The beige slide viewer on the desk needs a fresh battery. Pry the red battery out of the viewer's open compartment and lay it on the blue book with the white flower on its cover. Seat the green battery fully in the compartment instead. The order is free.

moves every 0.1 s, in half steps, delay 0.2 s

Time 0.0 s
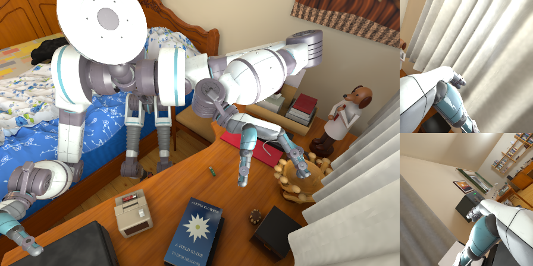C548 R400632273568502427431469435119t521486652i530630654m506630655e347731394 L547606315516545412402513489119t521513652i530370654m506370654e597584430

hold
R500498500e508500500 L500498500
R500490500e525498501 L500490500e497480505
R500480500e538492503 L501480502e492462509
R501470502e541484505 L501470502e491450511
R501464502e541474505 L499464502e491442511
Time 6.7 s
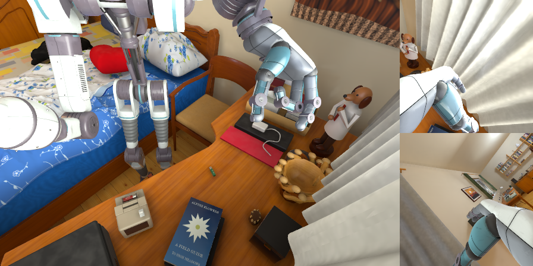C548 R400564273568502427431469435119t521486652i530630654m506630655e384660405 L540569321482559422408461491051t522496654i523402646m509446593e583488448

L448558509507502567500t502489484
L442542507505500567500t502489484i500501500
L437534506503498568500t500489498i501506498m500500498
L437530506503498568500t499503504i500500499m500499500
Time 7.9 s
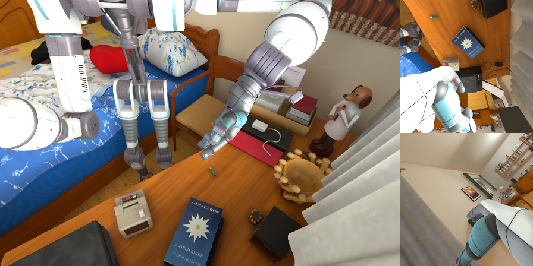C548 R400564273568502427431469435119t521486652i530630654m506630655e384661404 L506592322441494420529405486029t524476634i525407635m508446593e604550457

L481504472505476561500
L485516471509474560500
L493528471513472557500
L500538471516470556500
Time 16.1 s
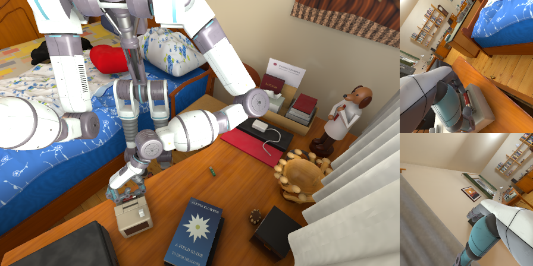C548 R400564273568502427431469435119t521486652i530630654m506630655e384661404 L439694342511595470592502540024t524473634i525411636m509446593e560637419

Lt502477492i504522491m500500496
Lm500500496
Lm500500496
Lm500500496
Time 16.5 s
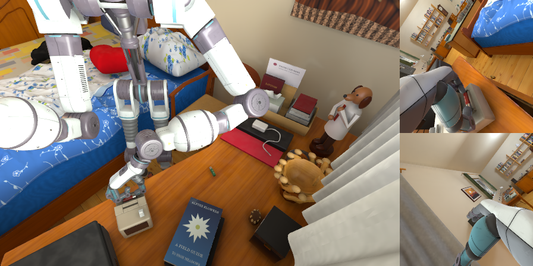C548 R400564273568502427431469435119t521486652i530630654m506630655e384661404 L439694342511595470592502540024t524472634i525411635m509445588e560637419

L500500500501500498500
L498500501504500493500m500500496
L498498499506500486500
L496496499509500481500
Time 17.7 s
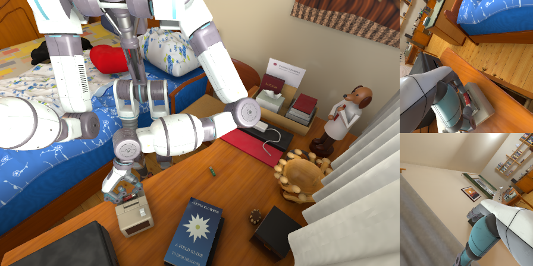C548 R400564273568502427431469435119t521486652i530630654m506630655e385661404 L439693342538591481587471539024t525473634i525412636m509444579e547638403

L498476501t500486495i502512496
L501462502t500488496i501510496
L500464500t501490496i501509496
L500482500i501508497
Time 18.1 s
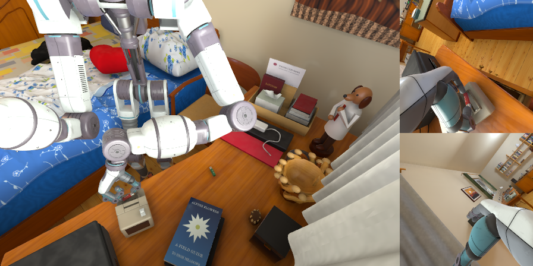C548 R400564273568502427431469435119t521486652i530630654m506630655e384661404 L439690342545588485585463538024t524472634i525411636m509444579e543637398

Lt501491497
Li501508497
hold
L500494500499498498500
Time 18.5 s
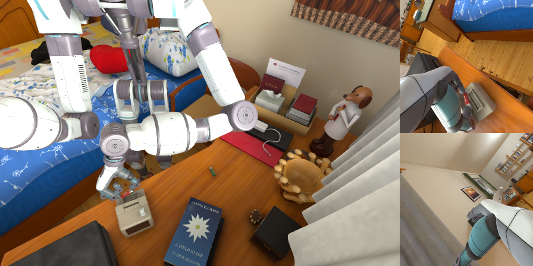C548 R400564273568502427431469435119t521486652i530630654m506630655e384661404 L439685342545588485585463538024t524472634i525411636m509444579e543636397

L500484500498494499500
L506472498495488504500
L515462495492482507500
L532462488489484514500
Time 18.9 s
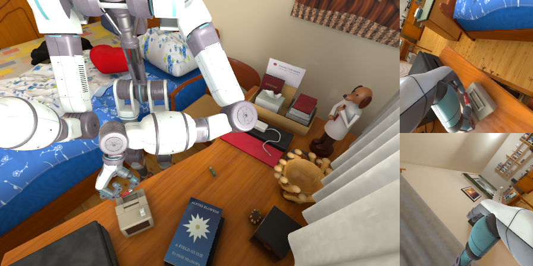C548 R400564273568502427431469435119t521486652i530630654m506630655e384661404 L439683342545588485584464541024t524472634i525411636m509444579e543636396

L549468483485488521500
L567476478482492524500
L578482475480494525500e599462573
L585486471480492523500e598456577
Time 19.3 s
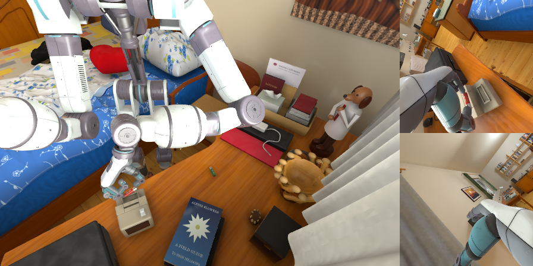C548 R400564273568502427431469435119t521486652i530630654m506630655e384661404 L446675339536591482582478552024t524472634i525411636m509444579e551634402

L591490469479490521500e588456578
L593498468481486514500e571460573
L594504466486484508500e555466559
L592510465490482503500e540472544
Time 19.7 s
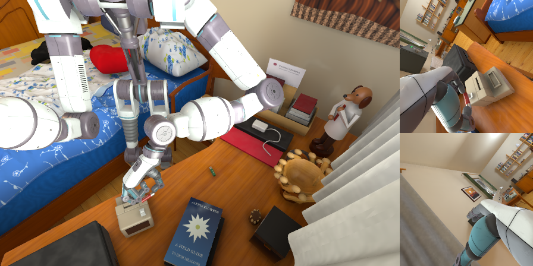C548 R400565273568502427431469435119t521486652i530630654m506630655e384661404 L464673332524593470580498559024t524472634i525411636m509444579e570626417

L592522465495478497500e527482534
L589524463496476493500e517490522
L587528464497474490500e508496514
L585538469499474490500
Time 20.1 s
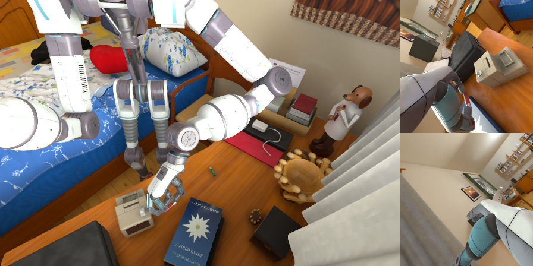C548 R400564273568502427431469435119t521486652i530630654m506630655e384661404 L484675324527591468571503570024t524472634i525411636m509444579e579620428

L580536466498476492500
L567544474496482495500
L549550481497488497500
L530544489496494499500
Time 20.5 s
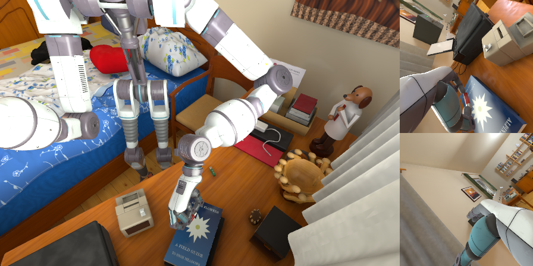C548 R400564273568502427431469435119t521486652i530630654m506630655e384661404 L502683318537589473557501582024t524472634i525411636m509444579e581619431

L513534496498496499500
L504522499
hold
hold
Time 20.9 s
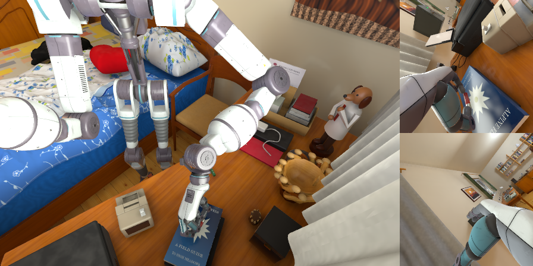C548 R400564273568502427431469435119t521486652i530630654m506630655e384661404 L507691316539588474554502584024t524472634i525411636m509444579e580622433

hold
L501502502
L500508500
L500512500
L498512501
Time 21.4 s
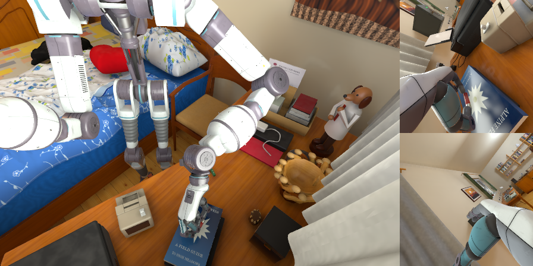C548 R400564273568502427431469435119t521486652i530630654m506630655e384661404 L507692316539588474554501584024t524472634i525411636m509444579e579623433

L500510500
L500508500
L500506500
L498506501
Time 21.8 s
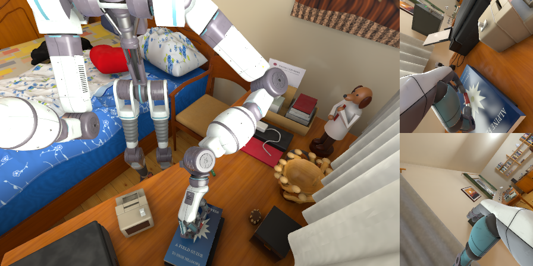C548 R400564273568502427431469435119t521486652i530630654m506630655e384661404 L507694316539588474554501584024t524472634i525411636m509444579e578624433

hold
L500504500
L500504500
L500506500
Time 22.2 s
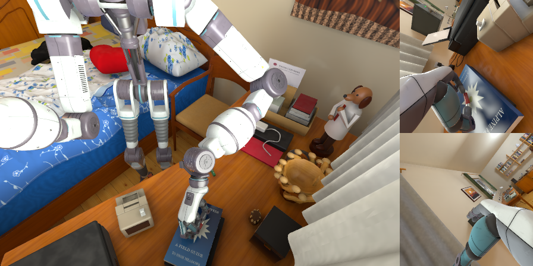C548 R400564273568502427431469435119t521486652i530630654m506630655e384661404 L507696316539588474554501584024t524472634i525411636m509444579e578624434

L500506500
L502506499
L500500500
hold
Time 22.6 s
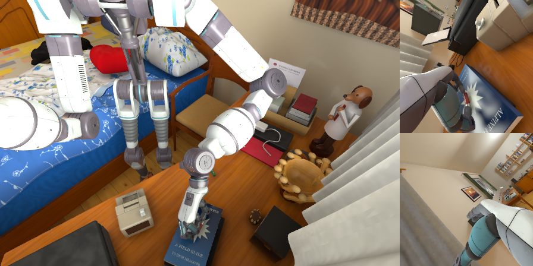C548 R400564273568502427431469435119t521486652i530630654m506630655e384661404 L507696316539588473554502584024t524472634i525411636m509444579e578625434

hold
hold
hold
hold
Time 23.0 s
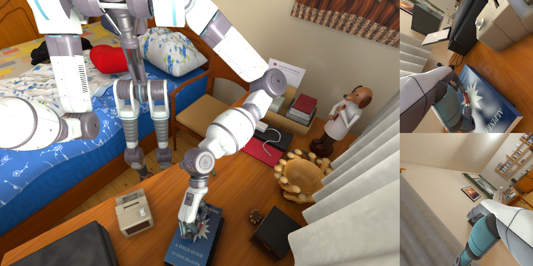C548 R400564273568502427431469435119t521486652i530630654m506630655e384661404 L507696316539588473554502584024t524472634i525411635m509444579e578625434

Lt500492497i501508498
Lt500497499i501503499
Lt500501500i500499500
hold
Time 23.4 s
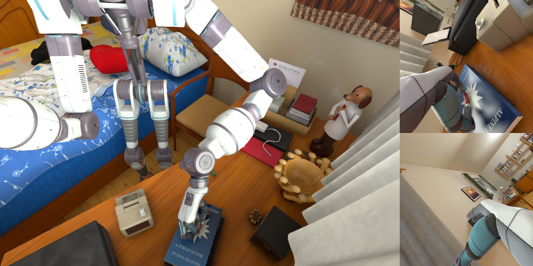C548 R400564273568502427431469435119t521486652i530630654m506630655e384661404 L507696316539588474554502584024t524472634i525411636m509444579e578625434

hold
Lt500503500i499497500m500501503
Lt500504500m500501508
Lm500502509
Lm500501509
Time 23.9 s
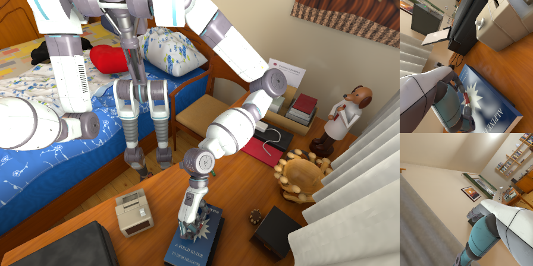C548 R400564273568502427431469435119t521486652i530630654m506630655e384661404 L507696316539588474554501584026t524473634i525409636m509445579e578625434

L500492500m500500506
L500482500m500499504
L503468510500496500500
L505458524501490502500m500500502
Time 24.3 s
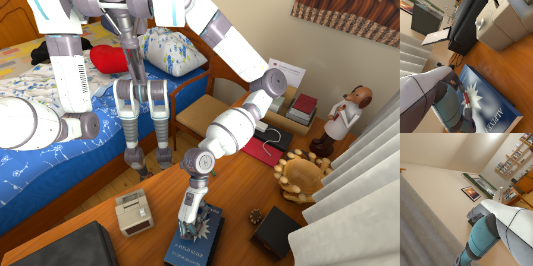C548 R400564273568502427431469435119t521486652i530630654m506630655e384661404 L507696316539588474554501584029t524476634i524407636m509446590e578625434

L513458550501480502500m500500501
L521462577501468502500
L526472596499462502500
L529480604496460501500e519488559
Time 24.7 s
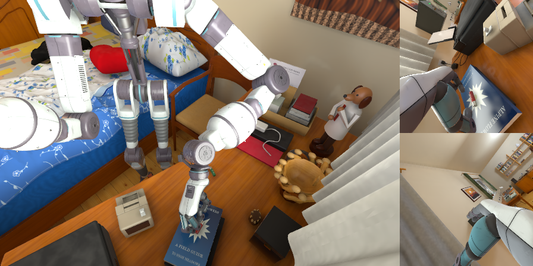C548 R400564273568502427431469435119t521486652i530630654m506630655e384661404 L509688321540589477547502588029t524476634i524407636m509446593e581622437

L530490608494460502500e519486563
L528500609490460503500e518488568
L528512609490460503500
L530520608494458502500
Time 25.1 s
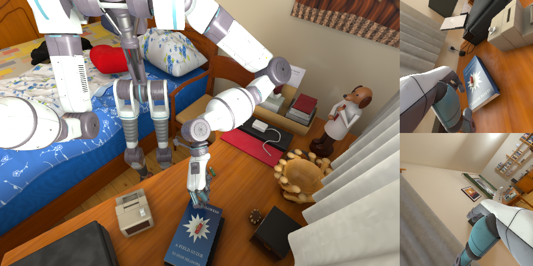C548 R400564273568502427431469435119t521486652i530630654m506630655e384661404 L515683343543589486521506598029t524476634i524407636m509446593e585619450

L529528606502454501500
L529538604509452502500
L524550589511456501500
L520554569511462501500e481528528
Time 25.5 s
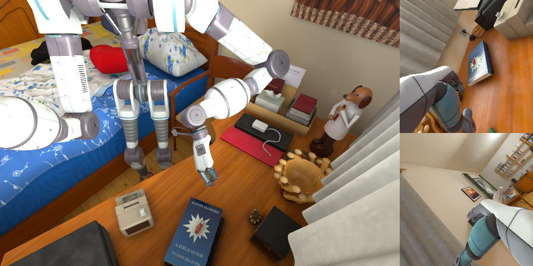C548 R400564273568502427431469435119t521486652i530630654m506630655e384661404 L521686366543590495490510599029t524476634i524407636m509446593e587618463

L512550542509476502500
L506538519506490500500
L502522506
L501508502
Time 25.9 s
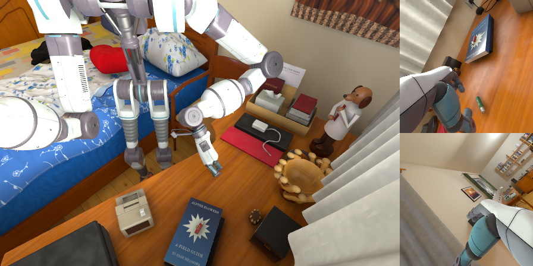C548 R400564273568502427431469435119t521486652i530630654m506630655e384661404 L525696381540591512465503594029t524476634i524407636m509446593e583623470

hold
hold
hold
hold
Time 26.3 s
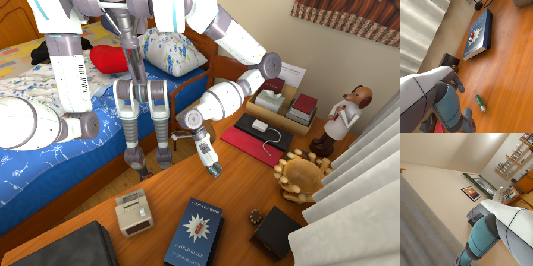C548 R400564273568502427431469435119t521486652i530630654m506630655e384661404 L525699382540591514464502593029t524476634i524407636m509446593e582624470

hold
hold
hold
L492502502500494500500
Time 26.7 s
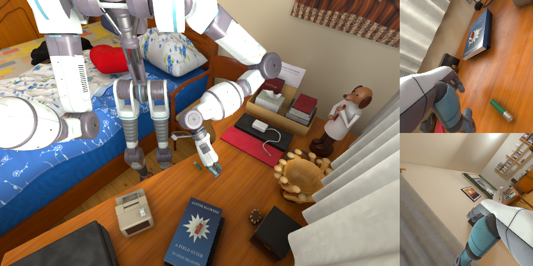C548 R400564273568502427431469435119t521486652i530630654m506630655e384661404 L525699382540591514464502593029t524476634i524407636m509446593e582624470

L483502507500488500500
L470504513499480498500
L459506516499472498500
L453508518500468500500
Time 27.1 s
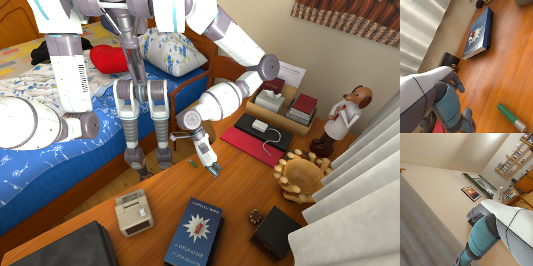C548 R400564273568502427431469435119t521486652i530630654m506630655e384661404 L523700383539591515460502592029t524476634i524407636m509446593e580627470

L453508518500470500500
L465506515501476498500
L476504511501484498500
hold
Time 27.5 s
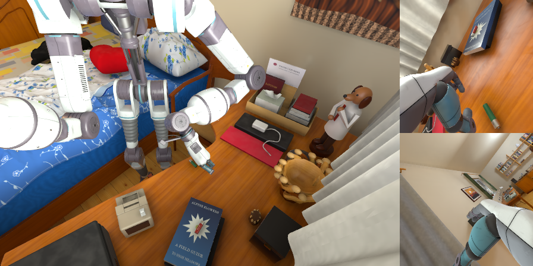C548 R400564273568502427431469435119t521486652i530630654m506630655e385661404 L514701387535591523442502581029t524476634i524407636m509446593e567641471

L496500501500498500500
hold
hold
L491502505
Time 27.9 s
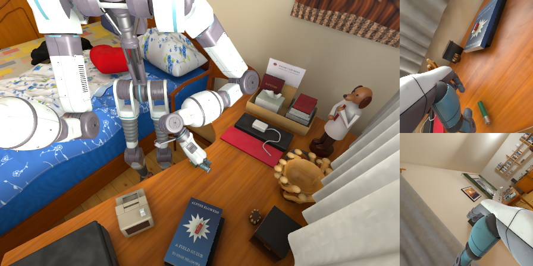C548 R400564273568502427431469435119t521486652i530630654m506630655e384661404 L511701388534591525436502577029t524476634i524407636m509446593e562646471

L480504510e493508496
L467506516
L459508518
L463506515e466526512
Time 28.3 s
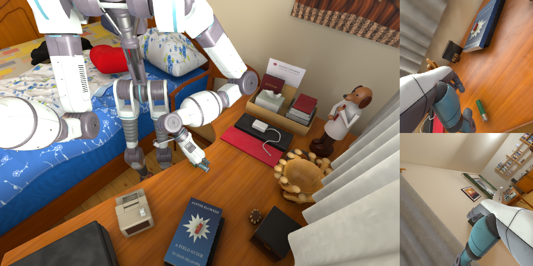C548 R400564273568502427431469435119t521486652i530630654m506630655e384661404 L509702389534591526436502577029t524476634i524407636m509446593e561647471

L474504512e466524520
L487502506e477514515
hold
hold
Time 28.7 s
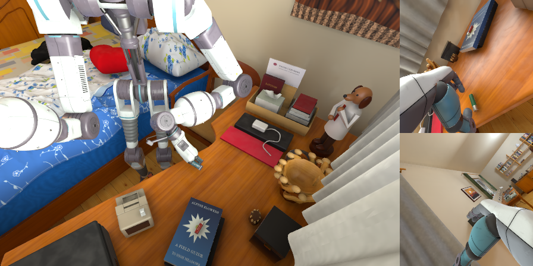C548 R400564273568502427431469435119t521486652i530630654m506630655e385661404 L502703392534591526436502577029t524476634i524407636m509446593e555652473

L501502502502500501500
hold
L500500500500500500500
L500502500
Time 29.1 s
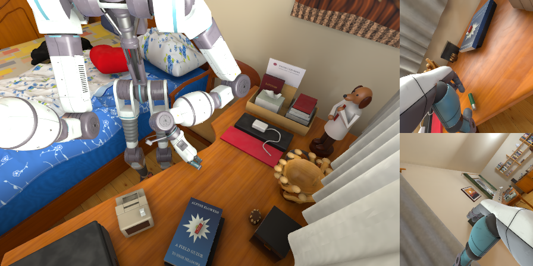C548 R400564273568502427431469435119t521486652i530630654m506630655e384661404 L501703393534591526436502577029t524476634i524407636m509446593e554652473

L502510501
L504518501
L504526501
L502528501498502501500
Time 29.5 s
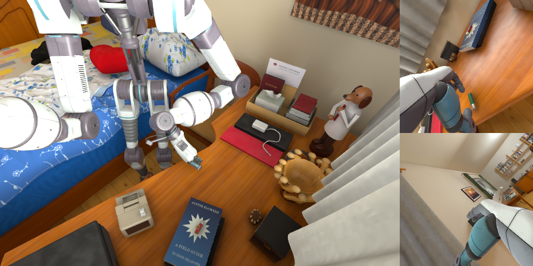C548 R400564273568502427431469435119t521486652i530630654m506630655e385661404 L501704393534591526436502577029t524476634i524407636m509446593e554652474

L501524502
L501516502
L500508500
hold
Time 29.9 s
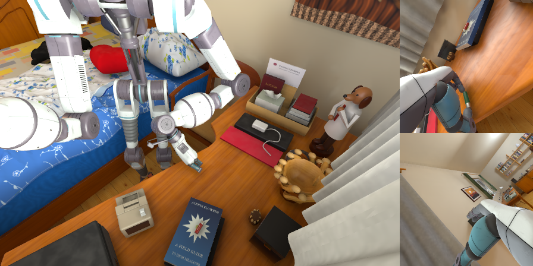C548 R400564273568502427431469435119t521486652i530630654m506630655e384661404 L502709393534591525437502577029t524476634i524407636m509446593e554652475

Lt500498500i500502500
Lt501495500i501505500
Lt500492500i501508500
Lt500497500i500500499
Lt501495498i501504498m500500498
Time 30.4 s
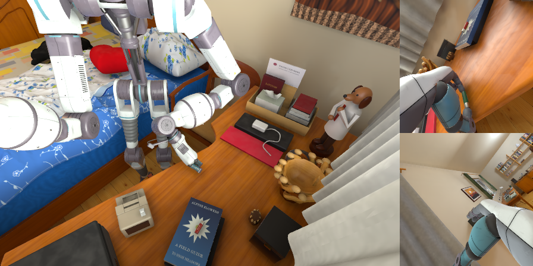C548 R400564273568502427431469435119t521486652i530630654m506630655e385661404 L502710393533591525437502577027t524475633i524408635m509446593e554652476

Lt501491497i501509497m500501496
Lt502487496i502514496
Lt501488497i502513496m500500496
Lt501487497i502514496m500500496
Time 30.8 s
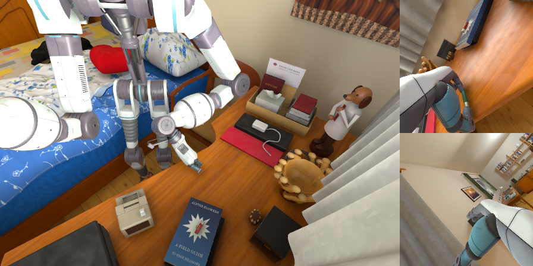C548 R400564273568502427431469435119t521486652i530630654m506630655e385661404 L502710393534591525437502577025t524473633i525409635m509446592e554652476

Lm500500496
Lm500500496
Lt501486496m500500496
L500492500
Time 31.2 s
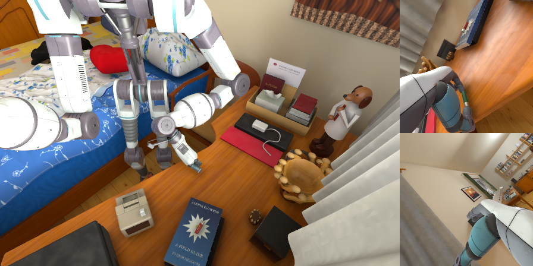C548 R400564273568502427431469435119t521486652i530630654m506630655e385661404 L502710393533591525437502577024t524472633i525410635m509446586e554652476

L500480500m500500497
L492462494499508498500e492506507
L481450487497518497500m500499498e477512521
L464446477491534497500e471514536
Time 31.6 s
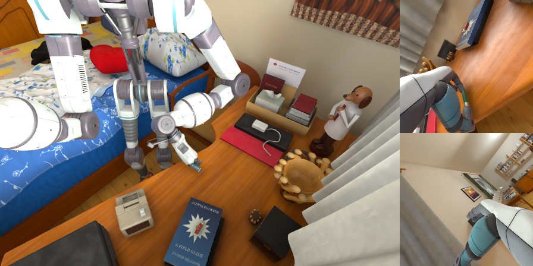C548 R400564273568502427431469435119t521486652i530630654m506630655e385661404 L502708393533591525437502577024t524472633i525410635m509446582e554652476

L452448466486550494500m500498498e488504524
L444456464484558494500e518488497
L441458457482560497500e544474472
L442460452483560499500e554464463
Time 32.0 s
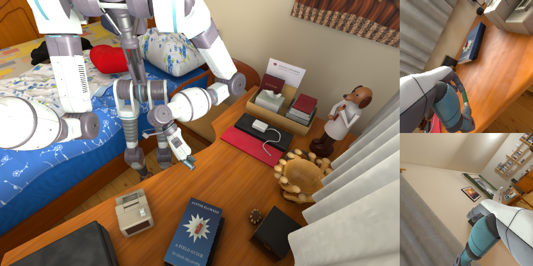C548 R400564273568502427431469435119t521486652i530630654m506630655e385661404 L495697388540591511456508590024t524472633i525410635m509445579e550654480

L440464453484562501500e558460462
L438464452487562504500e558456456
L436468452491562505500e558456448
L434462446493564506500e556452436
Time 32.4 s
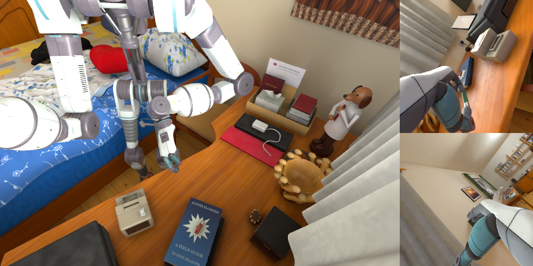C548 R400564273568501427431469435119t521486652i530630654m506630655e385660404 L483688376541589482498521598025t524472633i525410635m509444578e559648474

L434464445498564507500e552450422
L431462437504564505500
L426468434511564503500e520468398
L421482431518562497500e488496401
